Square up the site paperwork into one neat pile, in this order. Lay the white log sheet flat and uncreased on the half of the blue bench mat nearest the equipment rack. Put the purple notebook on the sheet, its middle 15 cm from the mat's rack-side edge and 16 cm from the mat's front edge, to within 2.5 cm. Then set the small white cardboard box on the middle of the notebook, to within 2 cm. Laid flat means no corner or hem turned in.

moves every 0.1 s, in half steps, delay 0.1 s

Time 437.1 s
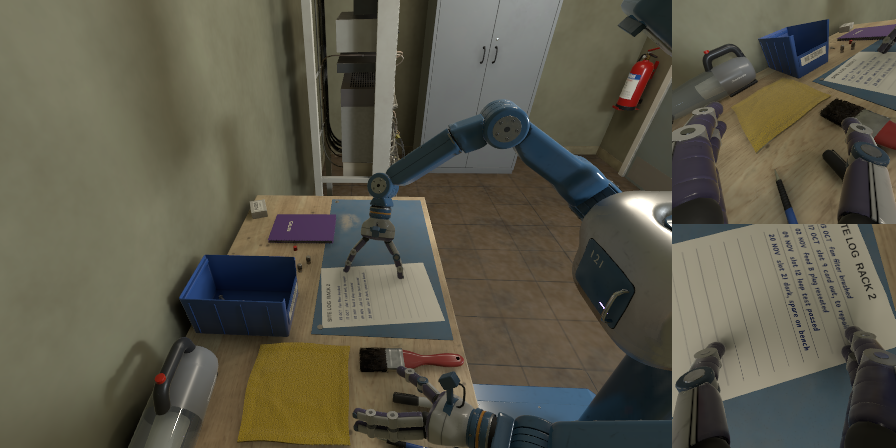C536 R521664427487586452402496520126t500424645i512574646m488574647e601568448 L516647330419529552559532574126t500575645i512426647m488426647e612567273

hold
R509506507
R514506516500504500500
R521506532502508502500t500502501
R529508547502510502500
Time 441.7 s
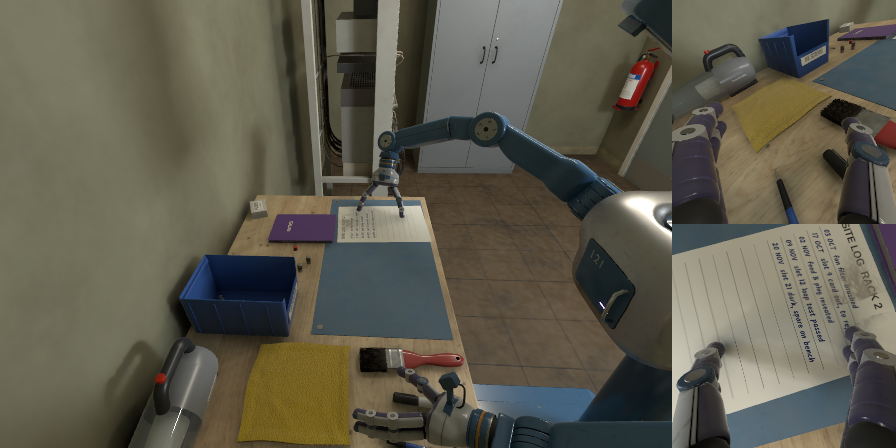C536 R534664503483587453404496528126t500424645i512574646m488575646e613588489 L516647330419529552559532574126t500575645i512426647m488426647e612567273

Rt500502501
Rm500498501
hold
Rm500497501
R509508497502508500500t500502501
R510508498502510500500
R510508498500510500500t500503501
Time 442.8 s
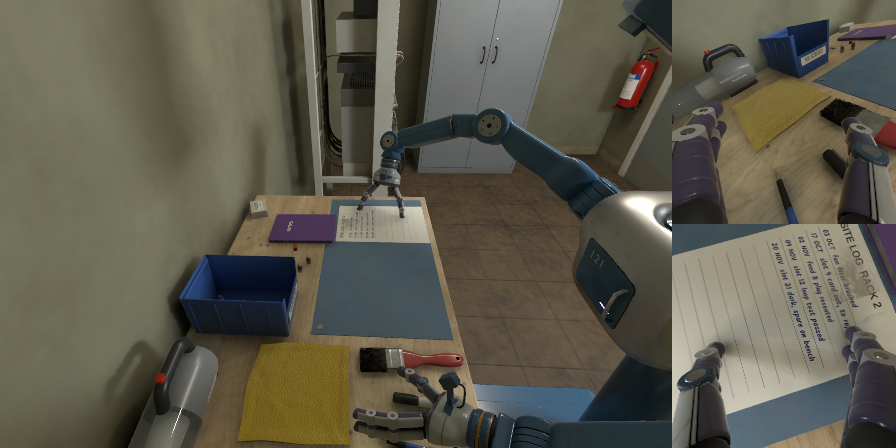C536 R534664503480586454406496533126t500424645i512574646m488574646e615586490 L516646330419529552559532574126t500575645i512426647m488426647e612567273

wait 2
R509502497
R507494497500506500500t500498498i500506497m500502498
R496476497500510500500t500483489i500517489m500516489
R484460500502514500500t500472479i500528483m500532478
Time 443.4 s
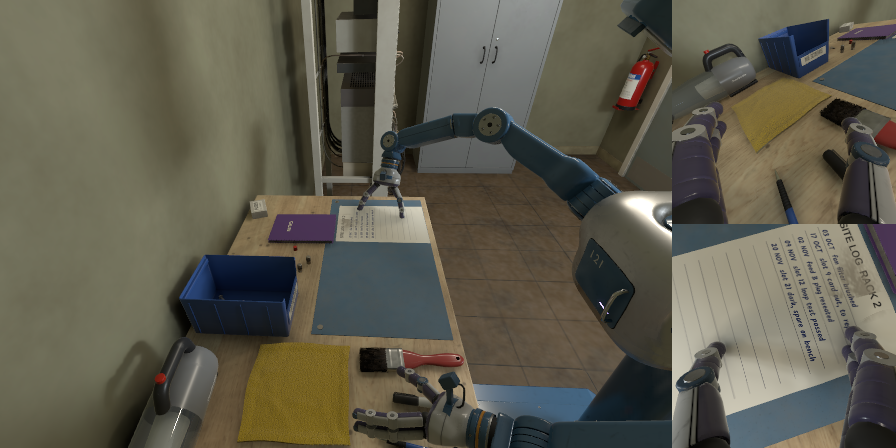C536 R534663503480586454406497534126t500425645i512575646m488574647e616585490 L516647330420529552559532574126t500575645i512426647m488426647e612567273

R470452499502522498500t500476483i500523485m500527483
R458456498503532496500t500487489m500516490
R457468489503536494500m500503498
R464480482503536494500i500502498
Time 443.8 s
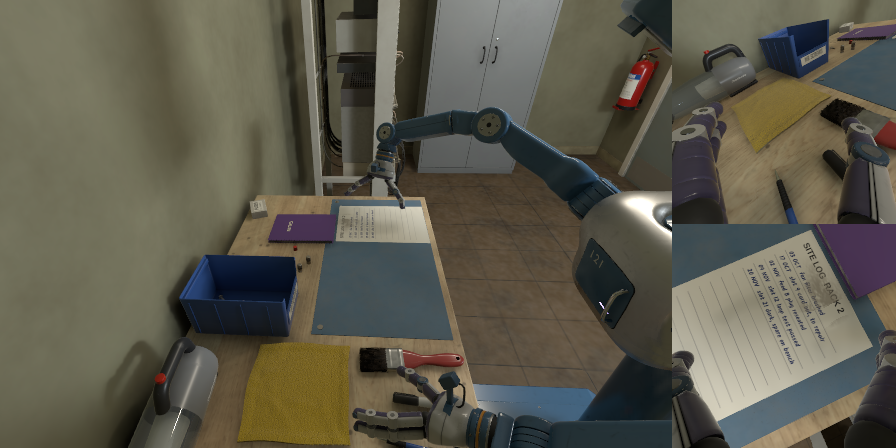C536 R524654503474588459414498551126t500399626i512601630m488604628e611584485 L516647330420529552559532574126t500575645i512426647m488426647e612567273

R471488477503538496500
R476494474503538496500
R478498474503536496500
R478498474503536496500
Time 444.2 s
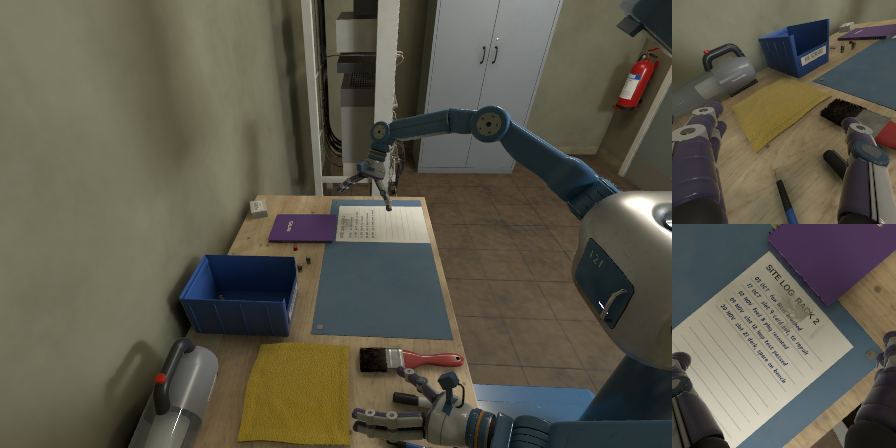C536 R517652499468589467428500569126t500398626i512602629m488602629e610580482 L516647330420529552559532574126t500575645i512426647m488426647e612567273

R476498472503538496500
R476498472503538496500
R478498472505536497500
R478498472503536494500
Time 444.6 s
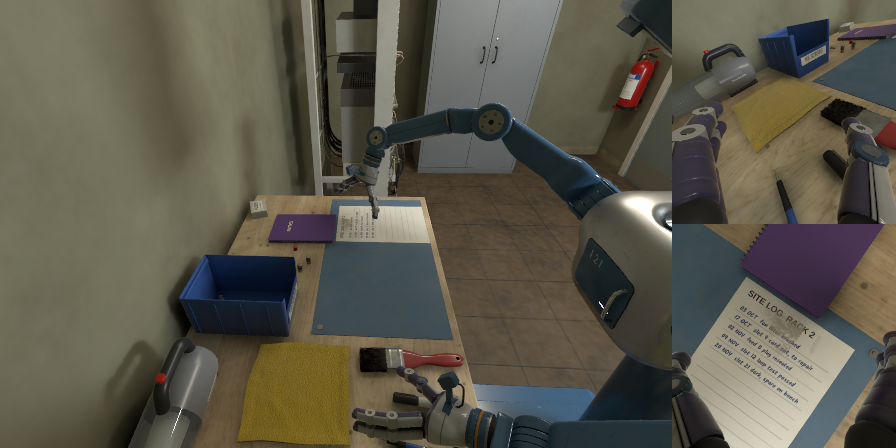C536 R509653493464591480451500587126t500398626i512602629m488602629e607576474 L516647330420529552559532574126t500575645i512426647m488426647e612567273

R476498474503536494500
R476498474503536496500
R476498472503536496500
R476498472503536496500
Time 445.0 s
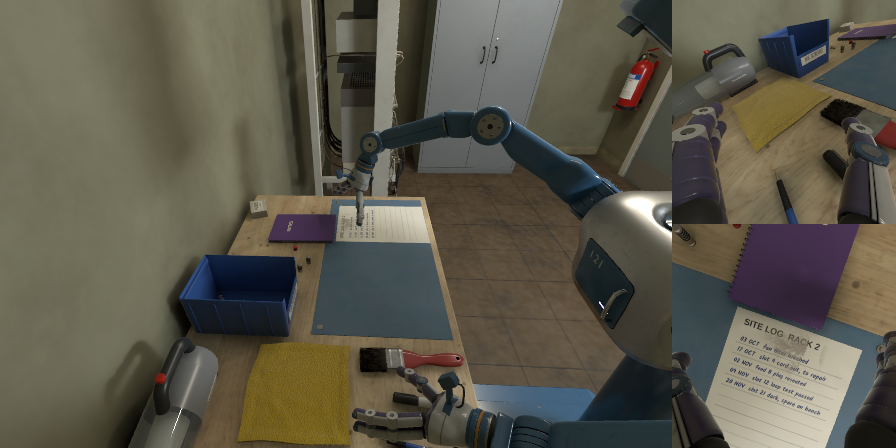C536 R503653488463593490473500596126t500398626i512602629m488602629e603576468 L516647330420529552559532574126t500575645i512426647m488426647e612567273

R480500473503536494500
R484504473503534494500
R493506479501524496500
R502504486500516498500
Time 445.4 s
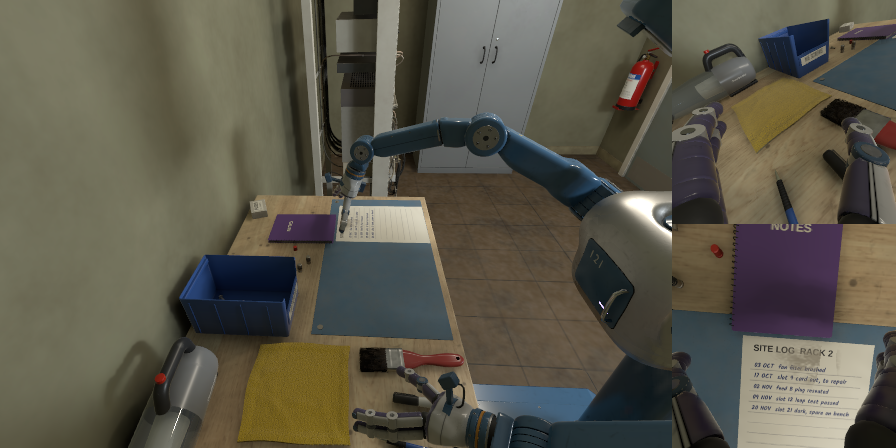C536 R496653482466594501498499600126t500398626i512602629m488602629e597580460 L516647330420529552559532574126t500575645i512426647m488426647e612567273

R511504494
R515504496500502498500
hold
hold
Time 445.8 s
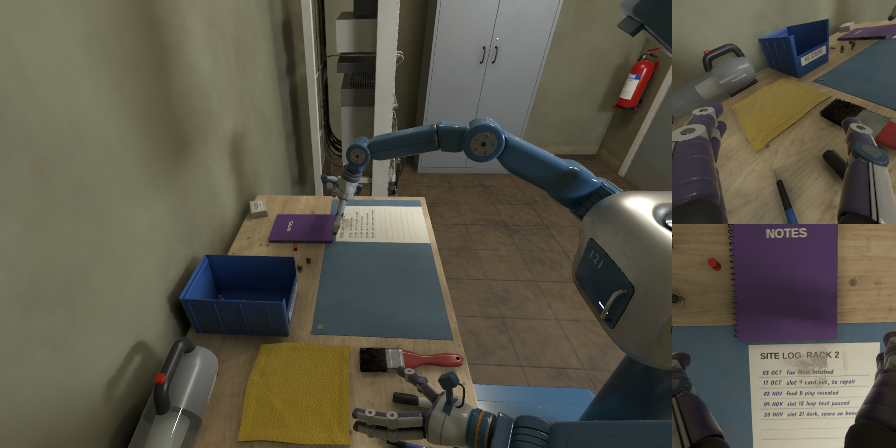C536 R494653481467594503505498600126t500398626i512602629m488602629e595581458 L516647330420529552559532574126t500575645i512426647m488426647e612567273

hold
hold
R521510497
R521510497
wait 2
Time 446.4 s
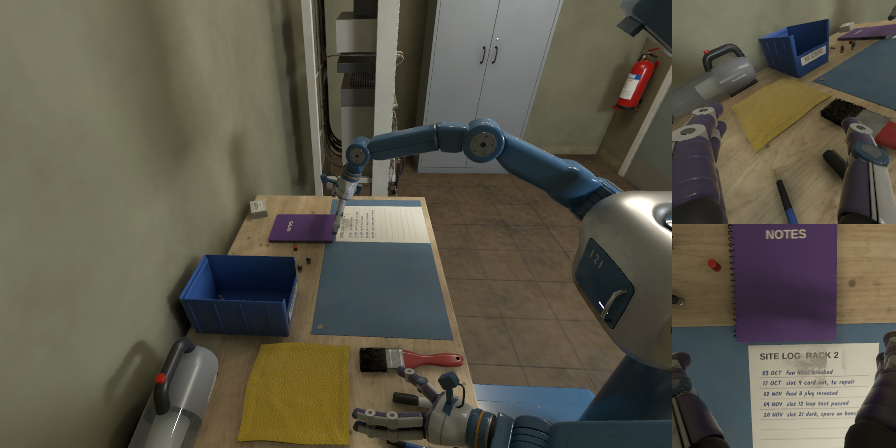C536 R494653481467594503505498600126t500398626i512602629m488602629e595581458 L516647330420529552559532574126t500575645i512426647m488426647e612567273

R517518497t500505505i500494504m500495504
R515530496
R513546496i500494504m500495503
R509552495499502496500t500504503i500496502m500497501
R509550495m500497501
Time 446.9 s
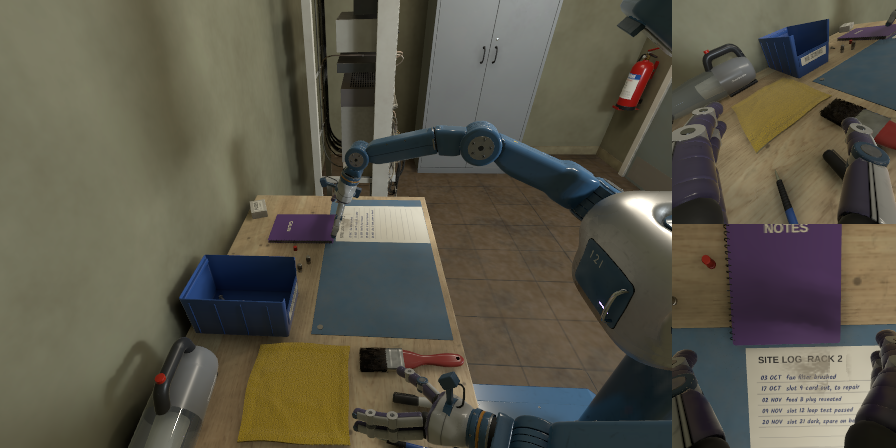C536 R493658481467594503505498600126t500403630i512596633m488597633e593587458 L516647330420529552559532574126t500575645i512426647m488426647e612567273

R513546494501500496500t500504502m500501499
R519536495t500508505i500495503m500497502
R523530493t500499500i500501500m500499500
R525524494t500498499i500501500
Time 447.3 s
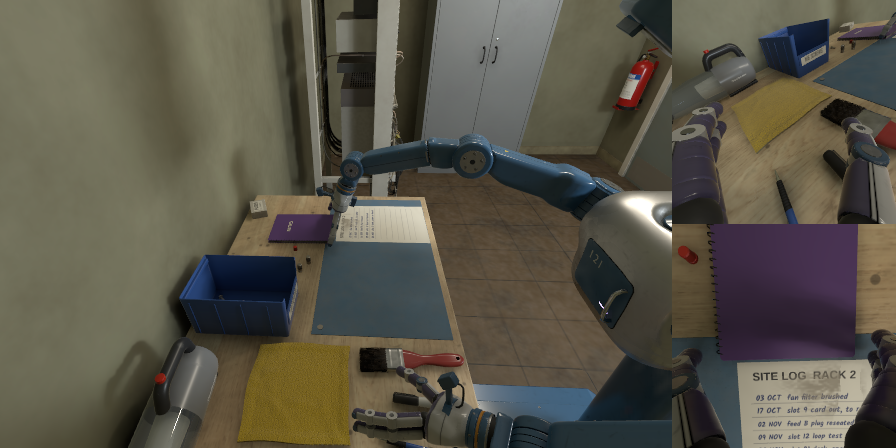C536 R491665481468595504505498600126t500409634i512592635m488595633e591593457 L516647330420529552559532574126t500575645i512426647m488426647e612567273

R527518494
R527516494
hold
hold
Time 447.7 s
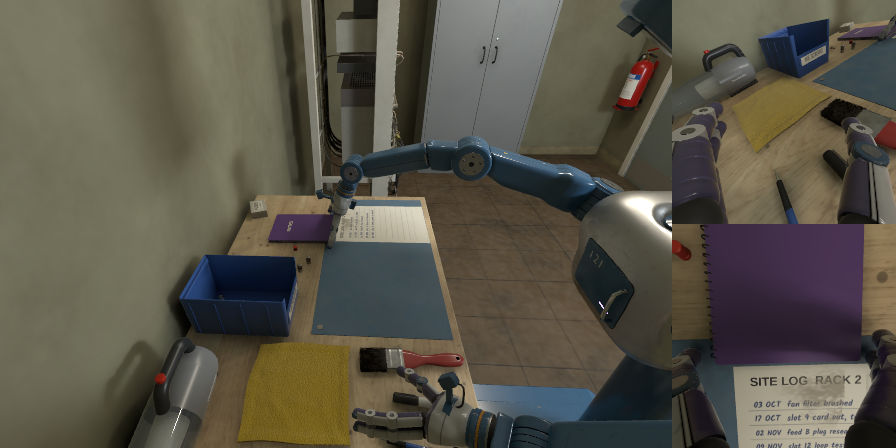C536 R490666481467594504505498600126t500406632i512594634m488593634e590593457 L516647330420529552559532574126t500575645i512426647m488426647e612567273

Rt500505504i500495503m500494505
Rt500511508i500489507m500487509
Rt500511508m500488508
Rt500511508i500487508m500487508
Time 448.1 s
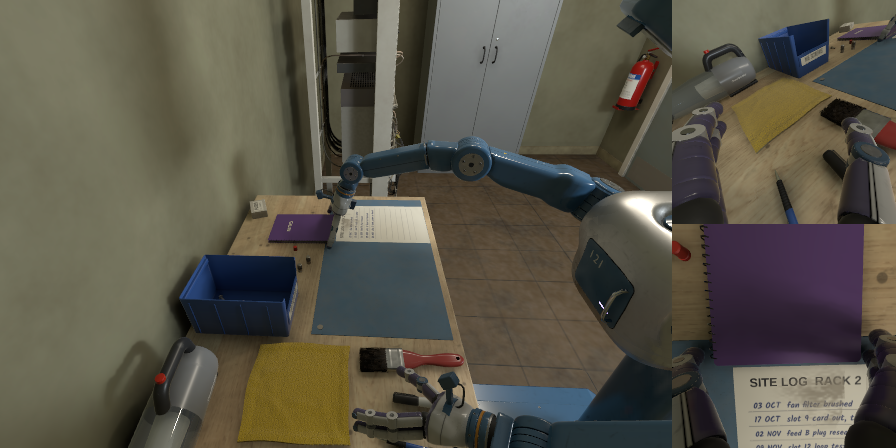C536 R490666481467594504505498600126t500409635i512591636m488590637e590594457 L516647330420529552559532574126t500575645i512426647m488426647e612567273

Rt500510507i500495504m500496503
Rt500502501i500498501m500496502
Rt500509504i500493503m500490505
Rt500517506i500485505m500482507
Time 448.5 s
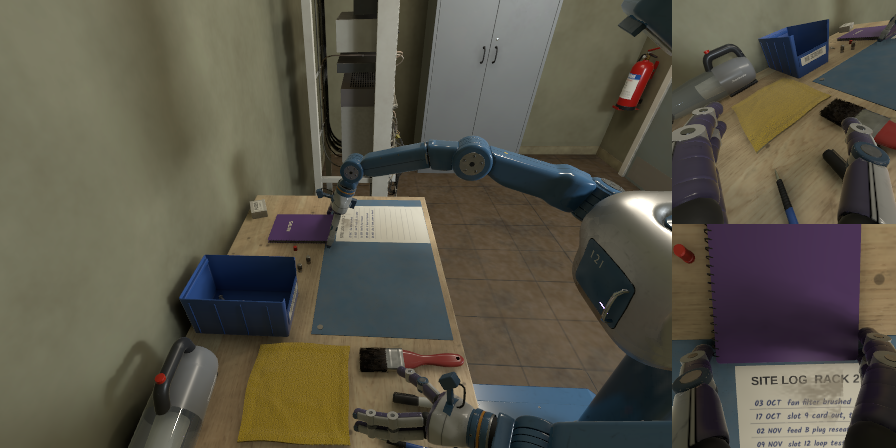C536 R490665481467594504505498600126t500414639i512584641m488586640e590593457 L516647330420529552559532574126t500575645i512426647m488426647e612567273

Rt500521508i500484506m500481507
Rt500522509i500484507m500480508
Ri500484506
hold
Rm500482507
hold
R529518494
R529514494
R530508492
R530502492
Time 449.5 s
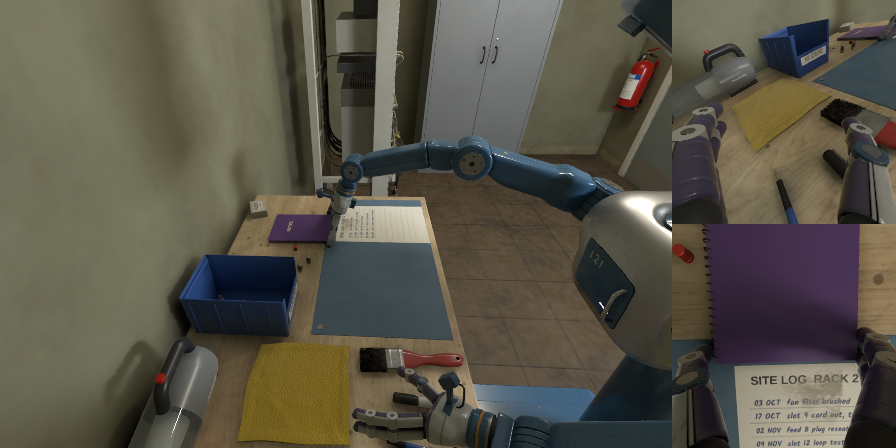C536 R490665481467594504505498600126t500414639i512582641m488584641e591593457 L516647330420529552559532574126t500575645i512426647m488426647e612567273

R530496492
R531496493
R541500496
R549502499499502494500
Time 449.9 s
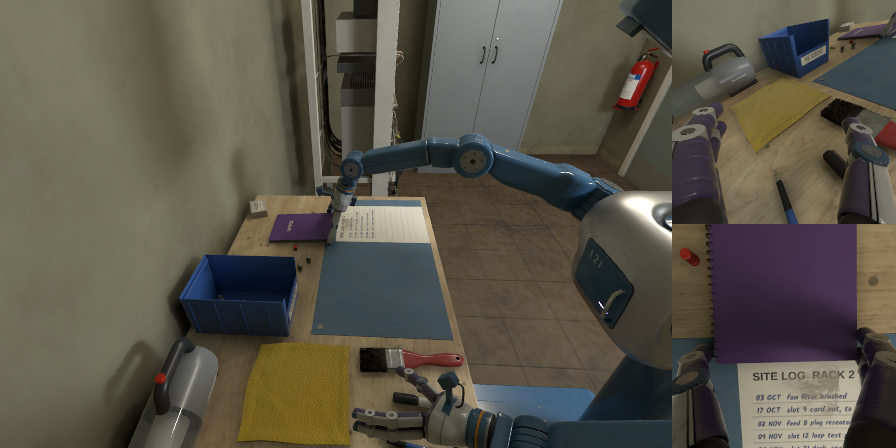C536 R491663481467594504505498600126t500415639i512582641m488583641e592589457 L516647330420529552559532574126t500575645i512426647m488426647e612567273

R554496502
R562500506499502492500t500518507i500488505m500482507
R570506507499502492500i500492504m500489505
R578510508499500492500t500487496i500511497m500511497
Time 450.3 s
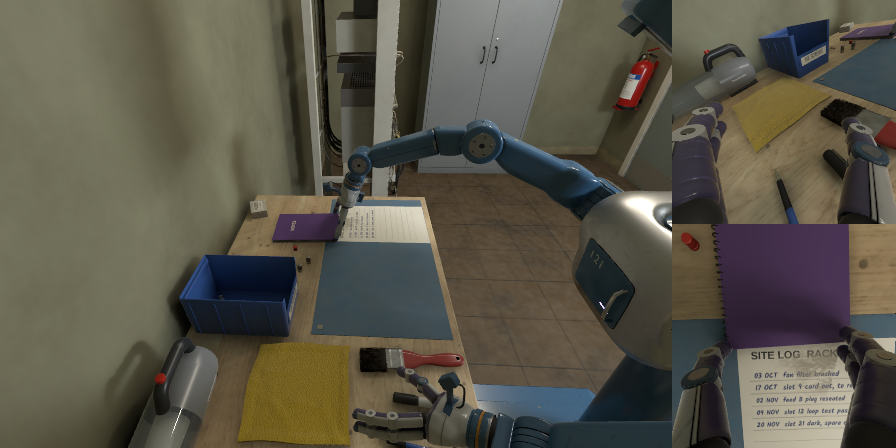C536 R498660482469595504506498600117t500432647i512567647m488567647e596581459 L516647330420529552559532574126t500575645i512426647m488426647e612567273

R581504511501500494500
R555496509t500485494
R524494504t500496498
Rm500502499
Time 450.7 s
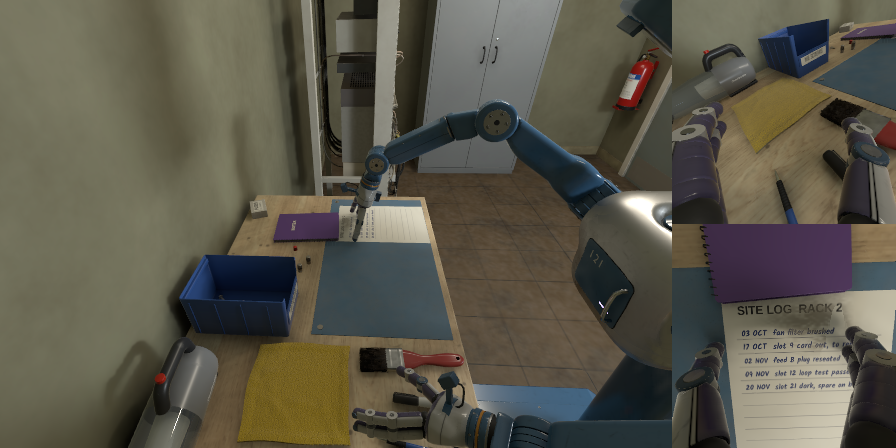C536 R512662483472596504506498600126t500422644i512576645m488576645e604571464 L516646330420529552559532574126t500575645i512426647m488426647e612567273

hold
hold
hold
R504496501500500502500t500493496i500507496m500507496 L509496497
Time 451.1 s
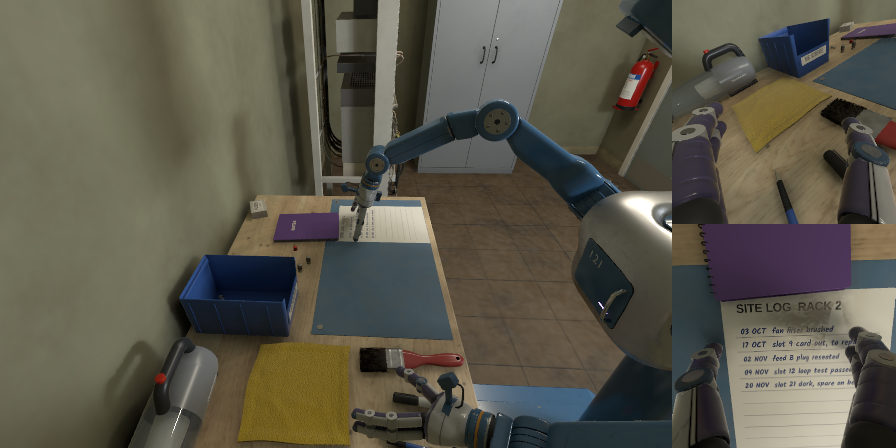C536 R512662483473596504506498600126t500422644i512577644m488577645e604571464 L516647330420529552559532574126t500575645i512426647m488426647e612567273

R496496501t500484489i500516490m500516490
R486496502501498504500
R477496503501496506500
R475494502501496506500
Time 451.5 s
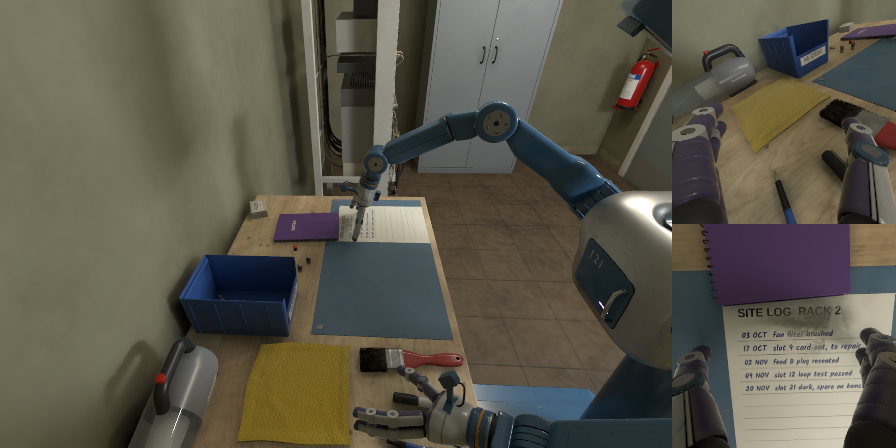C536 R510662484472596504505498600126t500410636i512589638m488589638e603572463 L516647331420529552559532574126t500575645i512426647m488426647e612566274

R478496501501496506500m500501498
R476494500501496506500
R475496502501496506500
R473500502
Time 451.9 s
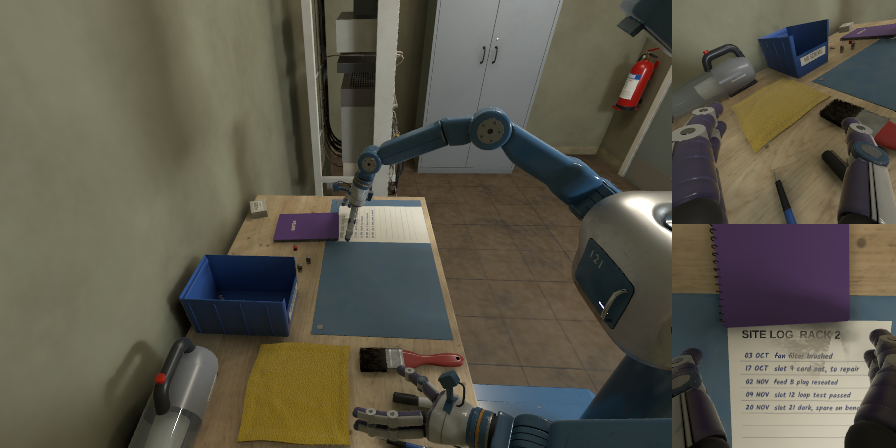C536 R503661484467595503502498600126t500406633i512593635m488592634e600576462 L516647331420529552559532574126t500575645i512426647m488426647e612566274

R476508500500498502500
R480520497498498500500
R487524494
R497518495
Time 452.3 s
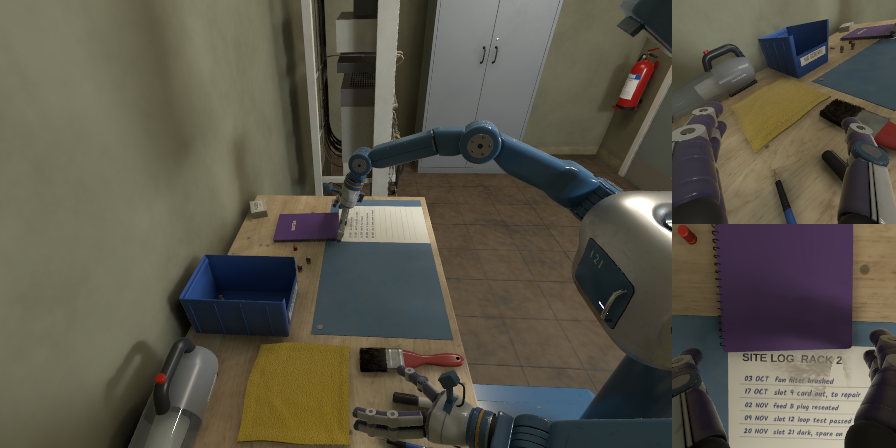C536 R495663484467594501499498600126t500406633i512593635m488592634e595585460 L516647331420529552559532574126t500575645i512426647m488426647e612566274

R509514495500502498500
hold
hold
hold
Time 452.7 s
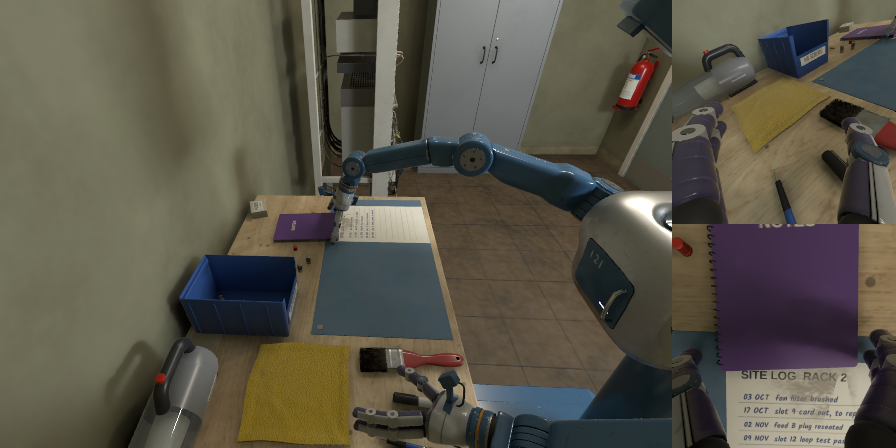C536 R491664484466594502500498600126t500406633i512593635m488592634e592592459 L516647331420529552559532574126t500575645i512426647m488426647e612566274

Rt500514510i500490507m500488509
hold
Rm500488508
Ri500492504m500499500
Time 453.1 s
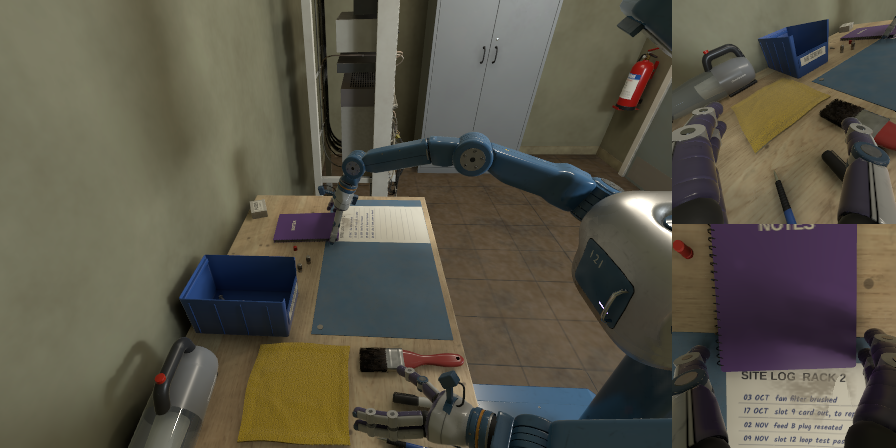C536 R491664484466594502500498600126t500414639i512587639m488586640e592592459 L516647331420529552559532574126t500575645i512426647m488426647e612566274

Rt500503501i500497501m500496502
Rt500508503i500495502m500492503
Rt500512505i500492503m500487506
Rt500513505i500491504m500487506
R529516494
R535514495i500494503m500487506
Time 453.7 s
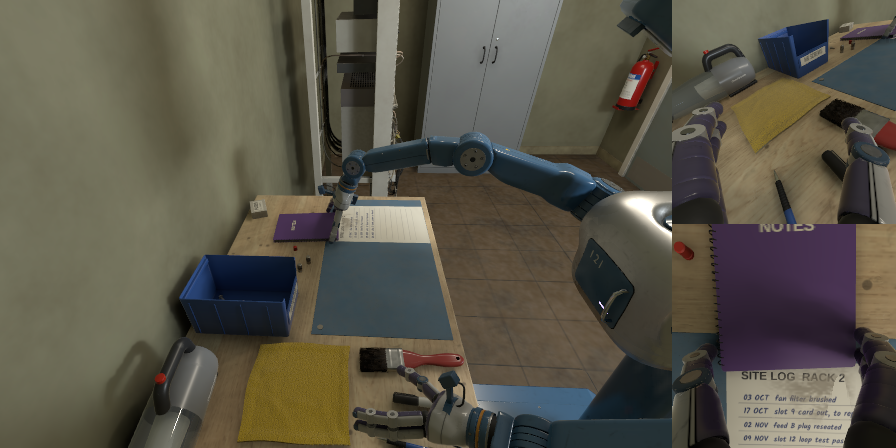C536 R491664484465594502500498600126t500418641i512580642m488585640e592591459 L516647330420529552559532574126t500575645i512426647m488426647e612566274

R541512496498500498500t500511505
R547506497498500500500m500486506
R551502498498502500500
R553502498
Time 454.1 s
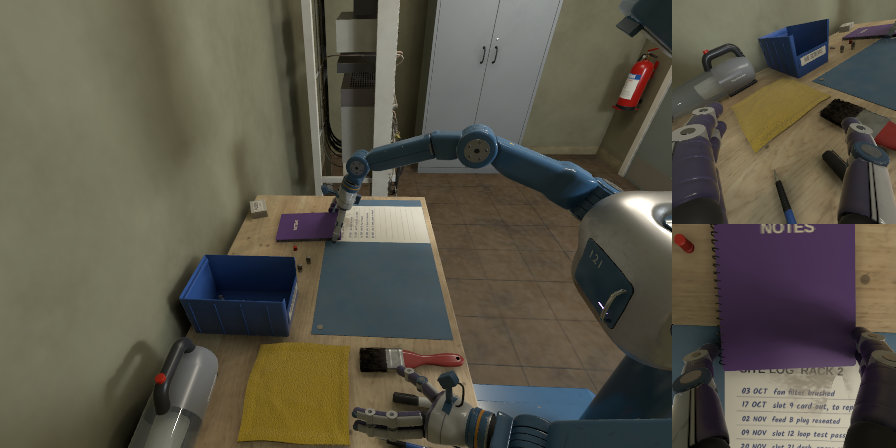C536 R494664484464593502499497600126t500418641i512579643m488586640e595585461 L516647331420529552559532574126t500575645i512426647m488426647e612566274

R547502499i500498501m500484507
R536502502
R524502502t500505502i500499500m500492504
R514502502t500501500i500499500m500501500
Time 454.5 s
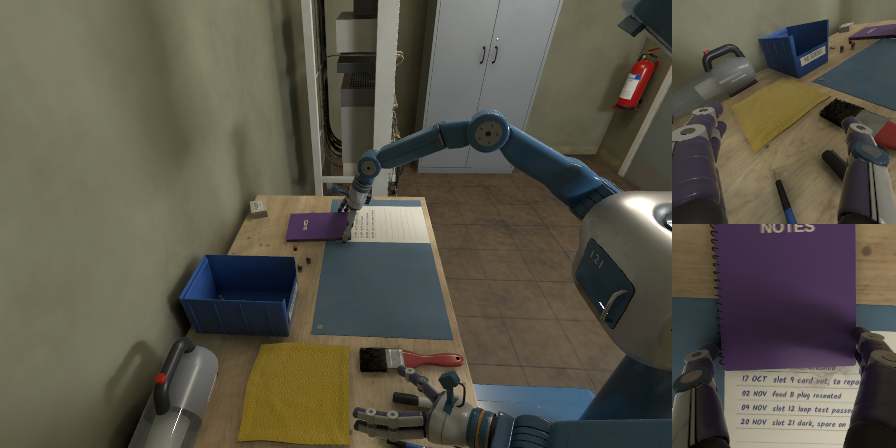C536 R502664484464593502500497600126t500419642i512579643m488586640e600576463 L516647330420529552559532574126t500575645i512426647m488426647e612566274

Rt500498499i500502499m500502499
Rt500496497i500504497m500504497 L505498495
Rt500492495i500509495m500505495
Rt500493495i500510494
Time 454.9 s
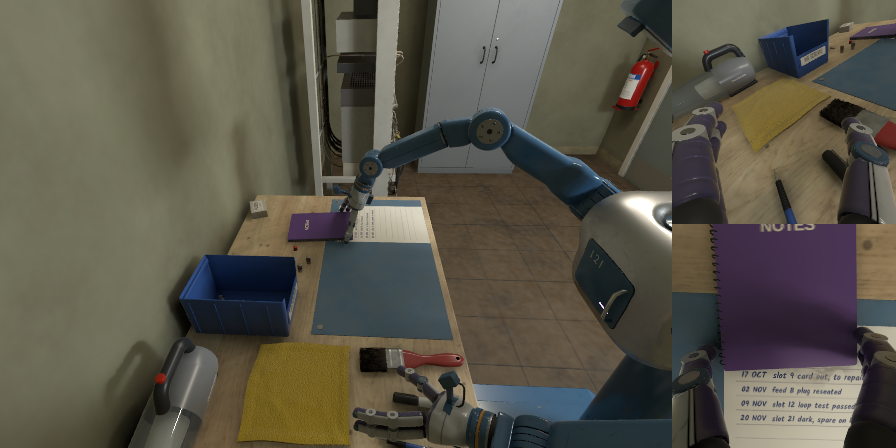C536 R503664484465594502500497600126t500415639i512582641m488590637e600576463 L516647330420529552559532574126t500575645i512426647m488426647e612566274

Ri500510494m500501499
Ri500505497m500499501
Ri500501499
R506496501500500498500i500499501m500498501
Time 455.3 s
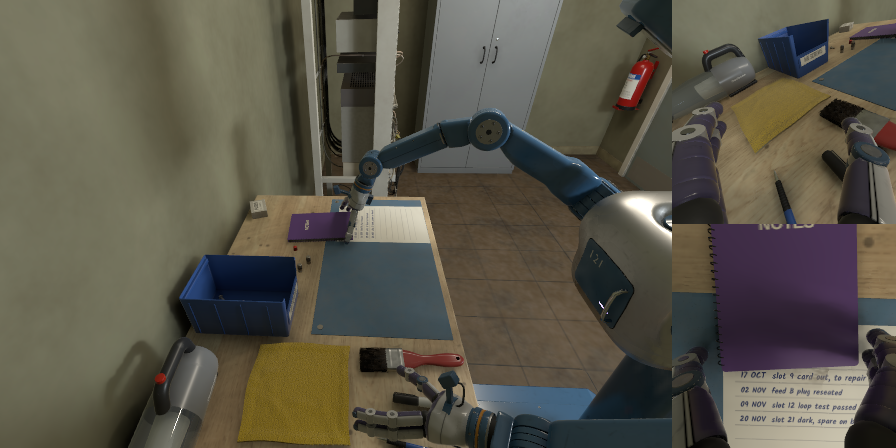C536 R503664484465594502500498600126t500410636i512591636m488591636e600577463 L516647330420529552559532574126t500575645i512426647m488426647e612566274

R506496501501500494500
R508496501500500488500
R510496500499502480500
R519506497496502471500
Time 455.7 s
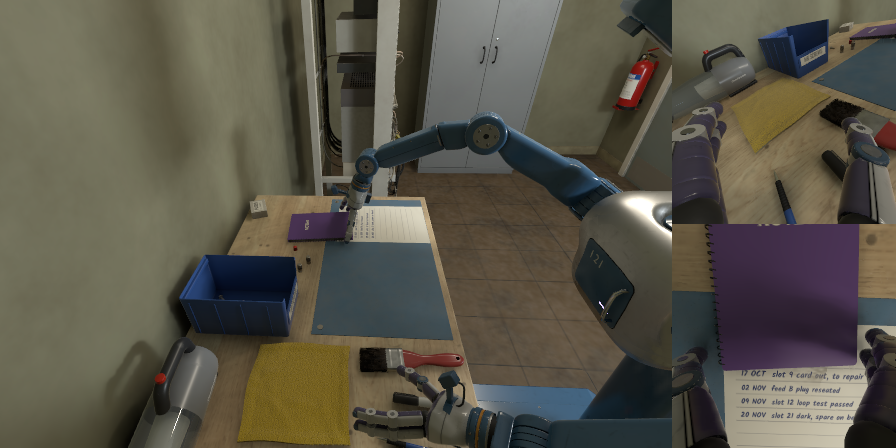C536 R503664484471596501500498600126t500410635i512590637m488589637e599579462 L516647331420529552559532574126t500575645i512426647m488426647e612566274

R523508495496500471500
R523506493499500480500
R528508490
R530508490499500494500
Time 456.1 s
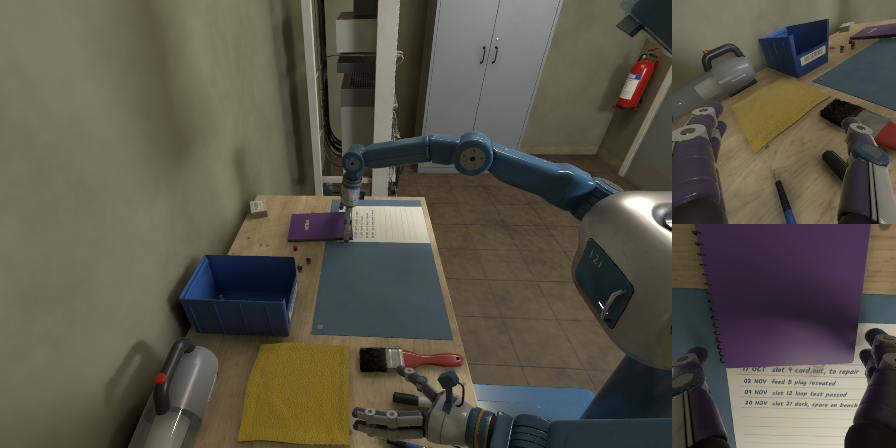C536 R503664484487599501500499600126t500410635i512590637m488589637e592591460 L516647331420529552559532574126t500575645i512426647m488426647e612566274

hold
hold
hold
hold
